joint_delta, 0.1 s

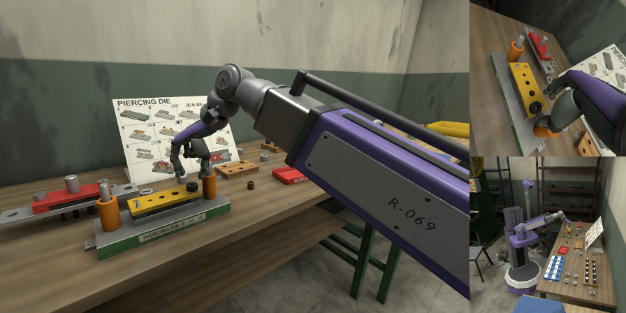R joints -53 112 63 15 -79 -24, 359 515 115, 0 0 -100, 20 98 0, 42, tips 15 19 122, 24 76 123, 6 76 123, -9 31 78, -18 32 70. Torso joints 471. Base. Camera -104 337 323, 93 14 -33, 15 -99 0

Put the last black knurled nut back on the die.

R485499513439524591501t500501500i500500500m500500500r500500499l500500501 B500500500
